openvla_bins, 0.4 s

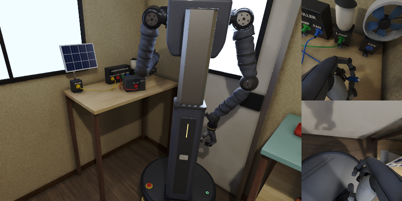R 361 306 1341, -65 74 19, 74 55 39, 10, tips 17 29 106, 17 65 108, 7 43 74, -10 41 66, -22 39 59. L 24 -236 1686, 44 46 77, 90 -26 -35, 0, tips 16 -35 106, 26 -54 107, 7 -44 63, -10 -43 56, -22 -41 51. Base. Camera 1319, 3 -92 -40

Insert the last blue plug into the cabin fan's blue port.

128 128 128 128 128 128 28 128 128 128 128 128 128 128 128 128 128 128 128 128 128 128 125 119 147 128 96 79 0 129 127 128 128 127 129 128 128 128 128 128 128 128 128 128 128 128 128
